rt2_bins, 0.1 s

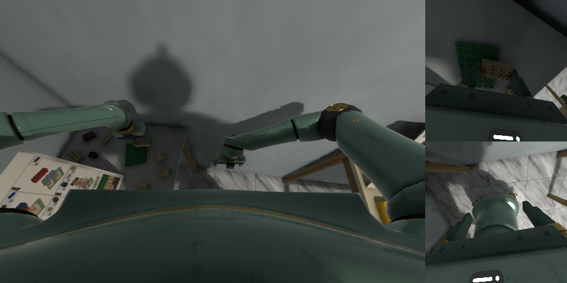R 321 -70 725, 0 0 -100, 0 -100 0, 110. L 396 329 808, 0 0 -100, 11 -99 0, 62. Base. Head 1 64. Camera 115 1 1393, 44 1 -90, 1 -100 0

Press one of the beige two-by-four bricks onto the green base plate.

0 128 128 128 128 128 128 0 128 134 127 129 128 134 134 128 128 128 128 128
